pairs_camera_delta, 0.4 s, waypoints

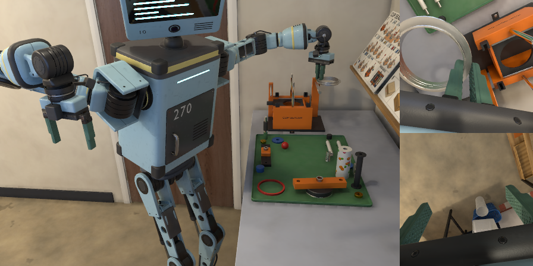R -328 21 930, 8 90 43, 90 12 -41, 110. L 586 -275 1761, 6 90 43, -66 -28 69, 11. Base. Camera 1627, -7 -90 -43

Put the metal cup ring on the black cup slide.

R: position x=-1 y=+0 z=+0 rotation rx=-0.1 ry=+0.0 rz=+0.0 | L: position x=-21 y=-76 z=+47 rotation rx=+0.2 ry=-2.4 rz=-1.4 grip=-11 | base forward=+0 left=+0 turn_left=+0.0
